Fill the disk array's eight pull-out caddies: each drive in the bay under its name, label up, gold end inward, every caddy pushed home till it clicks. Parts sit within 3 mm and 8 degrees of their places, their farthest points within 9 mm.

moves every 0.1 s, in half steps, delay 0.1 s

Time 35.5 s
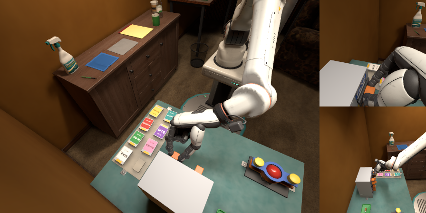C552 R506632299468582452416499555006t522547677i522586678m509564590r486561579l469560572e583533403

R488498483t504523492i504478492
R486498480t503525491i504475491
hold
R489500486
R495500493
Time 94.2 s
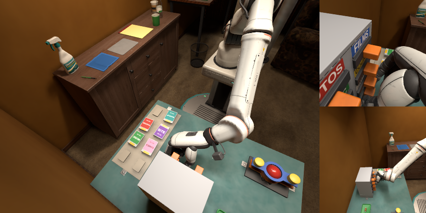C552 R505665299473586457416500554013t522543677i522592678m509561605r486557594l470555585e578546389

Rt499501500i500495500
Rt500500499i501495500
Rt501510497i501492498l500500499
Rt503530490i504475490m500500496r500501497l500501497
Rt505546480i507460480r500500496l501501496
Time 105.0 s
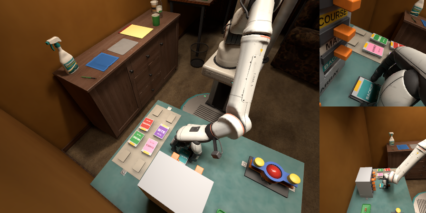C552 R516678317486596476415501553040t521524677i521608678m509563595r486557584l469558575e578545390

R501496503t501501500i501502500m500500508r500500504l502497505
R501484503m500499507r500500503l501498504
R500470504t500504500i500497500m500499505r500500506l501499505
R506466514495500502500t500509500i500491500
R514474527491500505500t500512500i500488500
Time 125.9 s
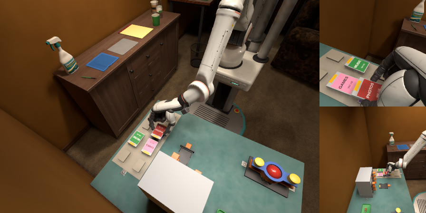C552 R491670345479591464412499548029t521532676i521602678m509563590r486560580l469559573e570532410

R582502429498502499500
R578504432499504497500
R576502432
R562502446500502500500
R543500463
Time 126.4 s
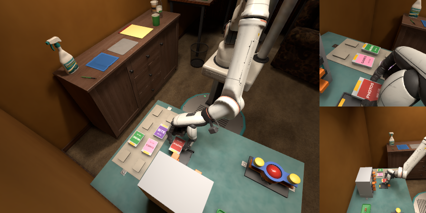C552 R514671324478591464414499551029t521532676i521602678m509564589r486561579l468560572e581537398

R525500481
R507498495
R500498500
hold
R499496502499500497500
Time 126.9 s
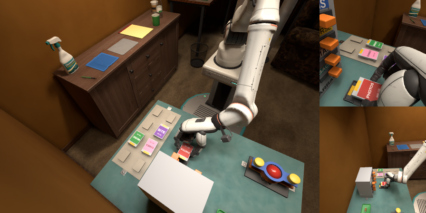C552 R519672320477591464414499552029t521532676i521602678m509564589r486561579l468560572e582538396

hold
hold
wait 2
R500498504
hold
R498498504
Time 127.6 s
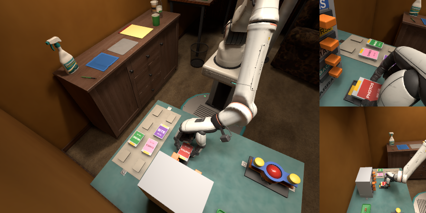C552 R519671320478591464415500552029t521532676i521602678m509564589r486561579l468560572e582538397

hold
hold
hold
R496506494499500502500
R490516484498500504500
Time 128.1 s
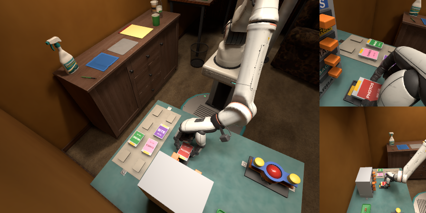C552 R518672319478591464414500552029t521532676i521602678m509564589r486561579l468560572e582539396

R491522482498500504500
R493522488
R497518496
R499512502t501513498i502486498
R501506503t500505499i500495499
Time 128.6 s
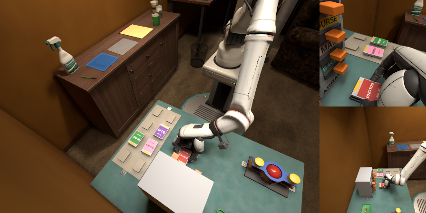C552 R517677316476590464415498552029t521532676i521602678m509564589r486561579l468560572e581543391

Rt500499500i500501500
Ri500501500
R499498502t500498500i500501500
Rt500497500i500501500
Rt500496500i500503500
Rt500496500
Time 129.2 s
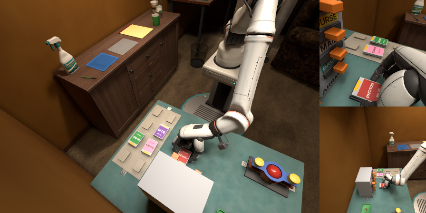C552 R517678316476590463414499552033t521530676i521605678m509564589r486561579l468560572e581544391

Rt499496500i500501500
hold
R499496502
R501484503
R502470505t500502501i500497500m500498517r500496514l502496513
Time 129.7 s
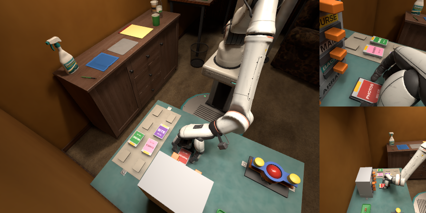C552 R517677316476590463415499552038t521526676i521607678m509564589r486561579l468560572e581543392

R507466517497500501500t500508501i500492500
R515474532495500502500t500502500i500499500l501497510
R531488555494500504500t501508499i501493499m500501501r500500502l500500501
R539500570491500505500t500504500i500496500m500500501r500500501l500500501
R533504563492500503500
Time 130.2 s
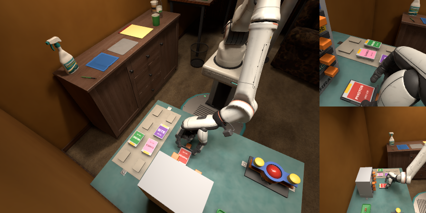C552 R523672327474587459414499552025t521534676i522599678m509562604r486557593l470556584e585535400

R522504542495500502500t500503500i499497500l500500501
R510500521t500505499i500495499m499500499r500500499l500500499
R503500508t501512497i501488497m500500496r500500496l501500496
Rt500501500i500499500m500501500r500499500l501500500
Rt501505499i501494499m500501499r500500499l501500499
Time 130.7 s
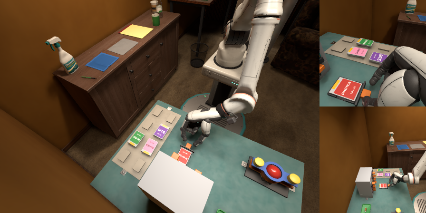C552 R526672332473586457414499552012t522542675i522591676m509561603r486557591l470555583e586533402

R499500502t500494502i499506502m500501503r500500503l500500502
R496510498501500498500
R493520492i499505501
R491526491
R494524495
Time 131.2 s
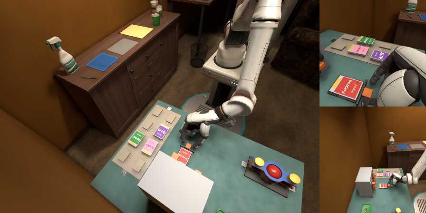C552 R525675330474587457414500552021t522537677i522596678m509562606r486557594l470555585e585535400

R498514499
hold
Rt499499500
Rt499503500i500498500
Rt499505500i500496500
Ri500496500
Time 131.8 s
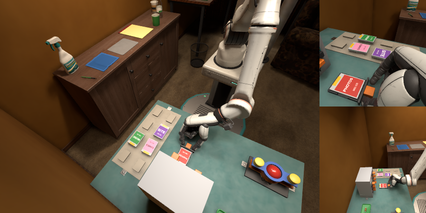C552 R524678330474587457414500552018t522539677i522595678m509562606r486557594l470555585e584537397

Rt499505500i500495500
Rt499505500i500495500
Rt499505500i500495500
Rt499505500i500495500
Rt498506499i500495500
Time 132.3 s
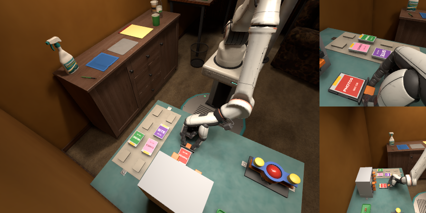C552 R524678330474587457414500552010t523544677i522588678m509562606r486557594l470555585e584537397

Rt499502499i500499500
Rt499511497i501491497m500500498r500500498l500500498
Rt500520493i503482493m500499495r500500496l501500496
Rt501526491i504476491r500500496
R499498502m500500495r500500496l501501496
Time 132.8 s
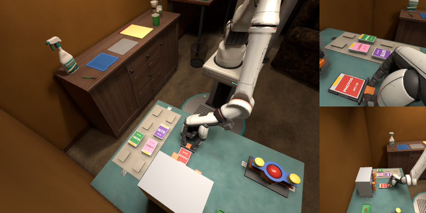C552 R524678330474587457414500552006t523546677i522586678m509562603r486557591l470555582e584537397

R501486503497500501500m500500495r500500496l501501496
R501470503495498502500t501518495i503483495r500500496
R507450499494496504500t500511497i501490497m500500496r500501496l500501497
R512434493494494504500m500500496r500501496l500501497
R520418486494490504500t501512497i502488497m500500496r499501496l500501497
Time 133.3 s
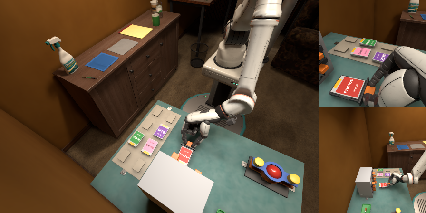C552 R526669329474584453413500549007t522547676i522587678m510562595r486557584l470557576e587532404

R525408481495486502500t501515496i502485495m500500496r499501496l500501497
R528408478496484503500t502517495i503483494m500500496
R527410477496484503500t502520494i503481493m499501497r500502498l500501498
R526412479497486501500t503522493i504479493m499501497l500501499
R525412477496486500500t503525492i504477492m500502498r500502499
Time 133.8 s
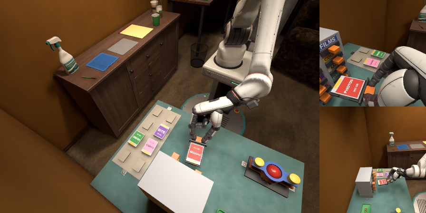C552 R532647323478582448408500538007t522547677i522586678m509563590r486559580l469559573e591524418

R516428472496488500500m500501499r499502499
R505446467497492501500
R496468467
R494482472
R494494486
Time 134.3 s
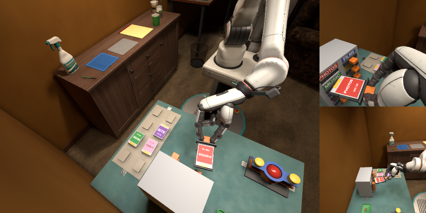C552 R535632313482581445405500531007t522547677i522586678m509564589r485561580l469559572e593521425

hold
hold
hold
R493496492
R486494480497502501500
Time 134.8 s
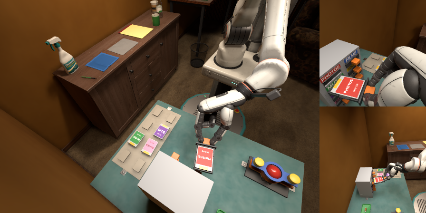C552 R535632312482581445405500531007t522547677i522586678m509564589r485561580l469559572e593521424

R486494480497508501500
R492498489498514499500
R497498492498518499500
R498498490500520500500
R501498480500520500500
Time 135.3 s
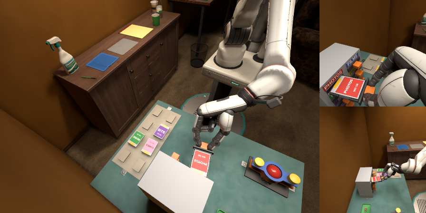C552 R532631307475581447410500544007t522547677i522586678m509564589r485561580l469559572e592524416

R502498470500520500500
R497498456499518502500
R490498448499514502500
R478498445498508499500
R469498445
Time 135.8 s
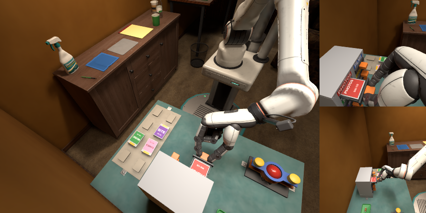C552 R530631297467581451417500556007t522547677i522586678m509564589r485561580l469559572e592531405

R469498458
R478498472
R486496480
R486496482t504524492
R487496485
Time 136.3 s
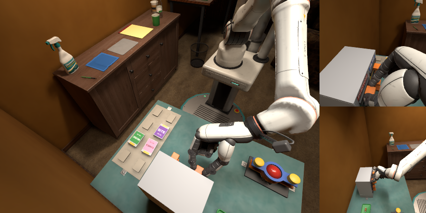C552 R524632287468581452417500556006t521548676i522587678m509564589r485561580l469559572e589537396

R486496482t503524492
R488496483
R489496486496500503500
R495496493
R499498502t503518494i503482494
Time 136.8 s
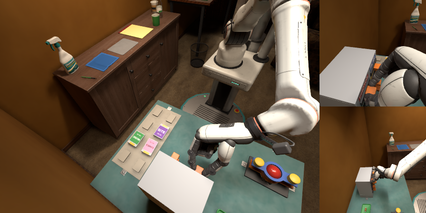C552 R524632287467581452418500557006t519548676i522587678m509564589r485561580l469559572e589539395

R498498504t501506498i501494498
Rt499500500i500501500
R497496501500498500500t500499500i500501500
Rt500498500i500502500
Rt500498500i500502500
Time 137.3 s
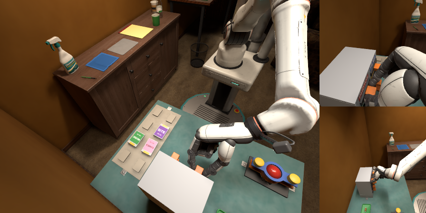C552 R524631287467581451417501556009t519546676i522589678m509564589r485561580l469559572e589538396

Rt501493500i500506500m500499502r500499502l500499502
Rt502492500i500507500m500500503r500498506l500500504
Rt503492500i500508500m500498510r500498505l501497507
Rt503494500m500499506r500498509l501499504
R500498504t504493501i500506501m500499510l501497507
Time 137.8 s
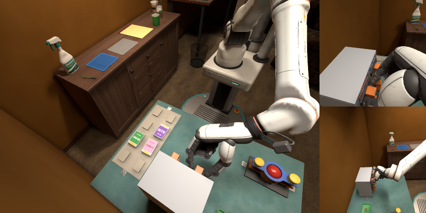C552 R524631287467581451417500556020t519538676i522597678m509562597r486558586l469557578e589538396

R505498512m500500508r500499507
R513498520t503500501i499500500m500500508l501499505
R516504526501500498500t501512498i501489498m500500501r501500500l501500500
R515514528504498497500t500522495i502480495m500500495r500500496l501501497
R508532520509498495500t499502500i500498500m499500501r500500501l501500501
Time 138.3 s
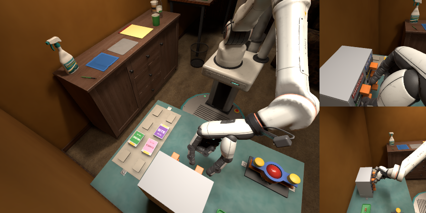C552 R526632291468581451417501556016t523541676i522594677m509562604r486557592l470556583e590536398

R502546510512496495500t499492502i499506502l500500502
R498542504510496494500t499487503m500500503
R498524504507498495500m500500501l500500501
R498510504
hold
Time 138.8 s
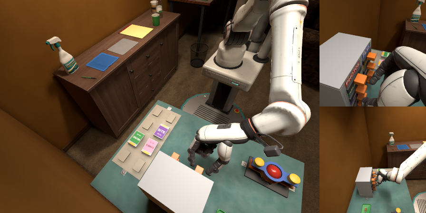C552 R527642292473586457416500554020t521537677i522596678m509562605r486557594l470555585e589538395

hold
hold
R494498495
R487498485
R483500480
R484498483
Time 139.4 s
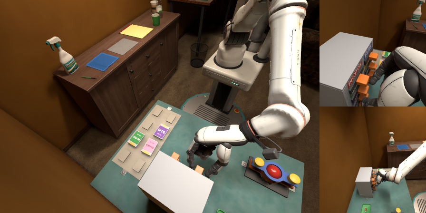C552 R526642291473586457416500554021t521537677i522596678m509562605r486557594l470555585e588540394

R491496491
hold
hold
Rt500504500i500496500
Rt500507500i500494500
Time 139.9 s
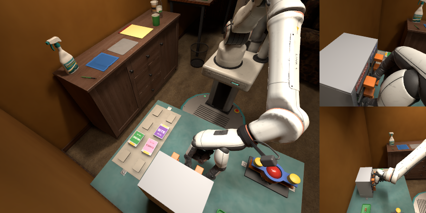C552 R524643288473586457416500554020t521537677i522596678m509562605r486557594l470555585e587541392

Ri500494500
Rt500505500i500494500
Rt500504500i500494500
Rt500504500i500493500
Rt500501500i500498500
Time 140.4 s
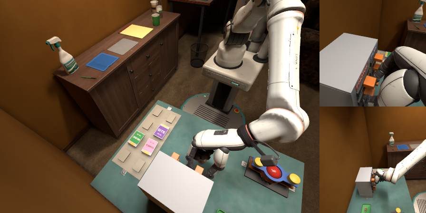C552 R524643288473586457416500554009t521544677i522588679m509562605r486557594l470555585e587541392

Rt501518494i503481493m500500498r500500498l501500498
Rt504536486i507465484m500500495r500500496l501500496
R499498502t506549477i510453475r500500496
R500496504m500500495r500500496l501501496
R505496512i510453476m500500496r500500496l501501496
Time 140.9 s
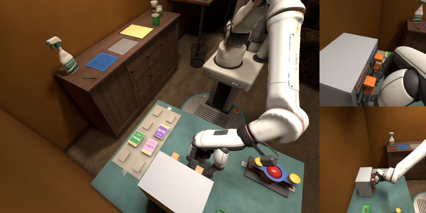C552 R524643288473586457416500554005t522547676i522584678m509562601r486557590l470556581e587541392

R513496524m500500496r500500496
R524494541m500500496r500501496l500501497
R531496551i510452475m500500496r500501496l500501497
R538500563m500500496r500501496l500501497
R545500576m500500496r500501496l500501497
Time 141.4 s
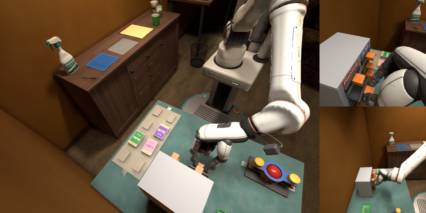C552 R530642297473586457416500554005t522548676i522585678m509562595r486558584l470557576e590534400

R548500579m500500496
R543504575m500501496r499502498l500501498
R529516563503500499500
R510528552
R486548542m500501499r500502499l500501500
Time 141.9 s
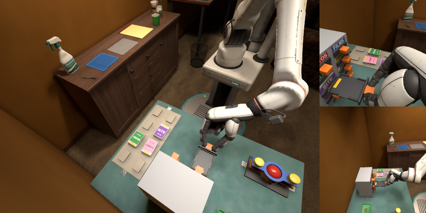C552 R540644314473586457416500554006t522548676i522585678m509563590r486559580l469559572e594528410

R466564537
R456578536
R453578537
R455578538
R457574537
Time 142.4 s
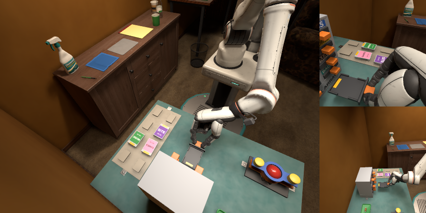C552 R531664325473587458416500553006t522548676i522585678m509564589r486561580l469560572e589532403

R469558527
R480542517
R491528509
R496520505
R499508502
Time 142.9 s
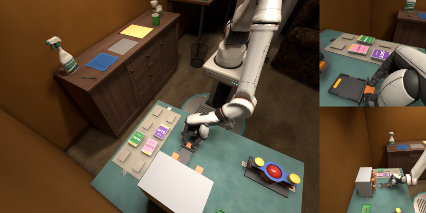C552 R525677330473586458416500554006t522548676i522585678m509564589r486561580l469560572e585537397

hold
hold
hold
Rt502525491i504474490
Rt501500500i500499500
Rt500499500i500501500
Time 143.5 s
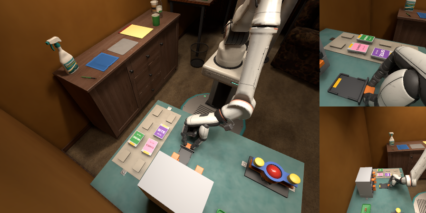C552 R525678330473586458416500554006t522547676i522585678m509564589r486561580l469560572e585537397

Rt500499500i500502500
Rt500499499i500502499
Rt500498500i500502500
Rt500493500i499508500m500498506r500497504l501497503
Ri499507500m500499506r500496505l500498504
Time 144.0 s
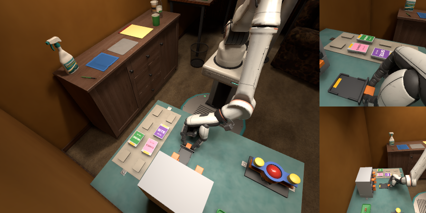C552 R525678330473586458416500554012t521543676i522589678m509564589r486561580l469560572e585537397

Rt500496500i499504499m500498511r500497509l501497508
Rm499500507r500499506l501499505
R499492502t500496500i500504500m499501506
R501480503t500490500i500509500m500500503r500500503l500500502
R497466505t500486500i500513500m500500503r500500503l500500502
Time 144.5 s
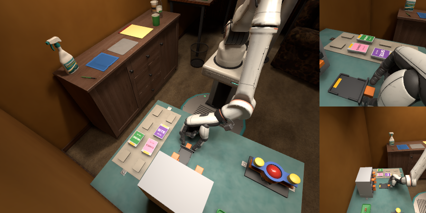C552 R525677330473586458416500554020t521538676i521596678m509562600r486557589l469556580e585537397

R490458506501500498500m500500503r500500503l500500502
R471464508504500497500m500500503r500500503l501500502
R447478512504500497500l501500502
R426492515506500496500m500499502
R409494518509500495500l500499502
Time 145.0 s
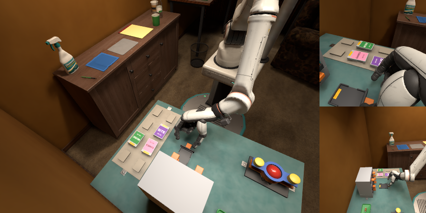C552 R519669331474588459416500554041t521524676i521609678m509562605r486557593l470556583e583533403

R404494519510500494500l500499501
R400496522509500495500
R400496522509500495500
R404494519509502495500
R401494520509502495500
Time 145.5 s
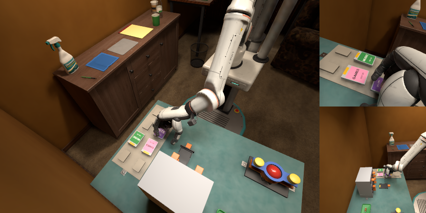C552 R491669337481593468415501553041t521524676i521609678m509561606r486557594l470555585e568536405

R404496519509500495500
R405496520509500495500
R411496518508502497500
R426496515507502499500
R450496511504500500500
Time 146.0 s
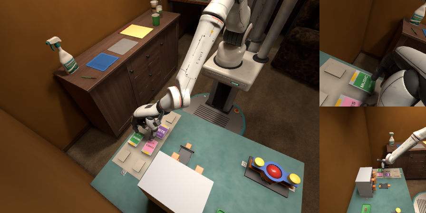C552 R465669342486596476416501554041t521524676i521609678m509561606r486557594l470555585e556543405

R475496506502500501500
R492498503
hold
R502498501
hold
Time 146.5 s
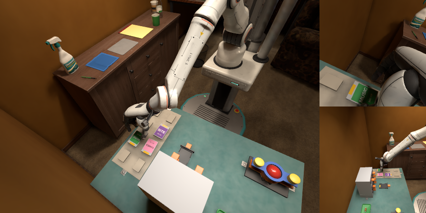C552 R460669343486596477416500554041t521524676i521609678m509561606r486557594l470555585e555544405

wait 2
R502498501
hold
R502500501
hold
R502498501
R502498501
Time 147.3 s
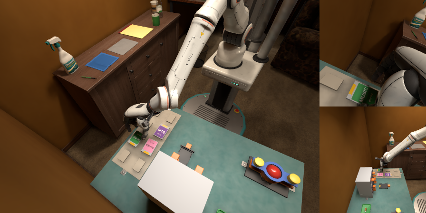C552 R460669343486596477416500554041t521524676i521609678m509561606r486557594l470555585e555544405

R499506497
R496514494503500499500
R496524494
R496530494
R498530495
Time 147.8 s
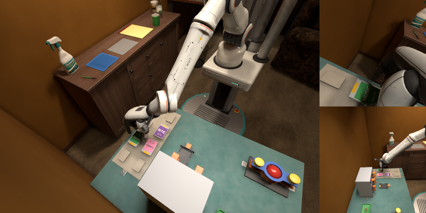C552 R459674341486597479416500554041t521524676i521609678m509561606r486557594l470555585e553548402

R501520498
R501510503
hold
R501498503
Rt500503500i500498500
Rt500505500i500495500
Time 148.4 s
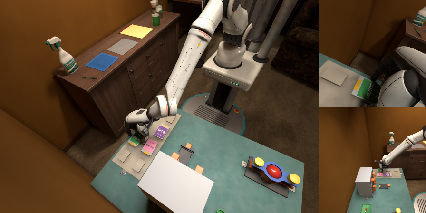C552 R459677341486597479416500554040t521524676i521609678m509561606r486557594l470555585e552549401

Rt500505500
Rt500505500i500495500
Rt500504500i500496500
Rt500504500i500496500
Rt500499500i500501500
Rt501505499i501494499m500500498r500500499l501500499
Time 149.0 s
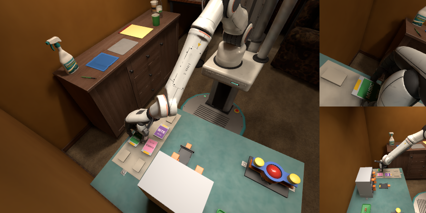C552 R459677341486597479416500554031t521530676i522603678m509561605r486557593l470555584e552549401

Rt501512498i501487498m500500495r500500496l501501496
Rt501518496i502481496
R501496503m500500495r500500496l501501496
R502484501t501519496i502482496m500500495r500500496l501501496
R503468499t501518497r500500496
R515462496m500500496r500501496l500501497
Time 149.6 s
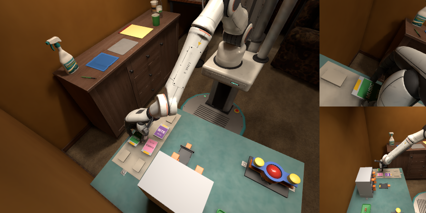C552 R459675341486597479416500554028t521532676i522601678m509562598r486557587l470557578e552549401

R530468493m500500496r500501496l500500497
R556480481
R580494473m500500496r499501496l500501497
R594502468
R599502466500498500500m500501497r499501497l500501498
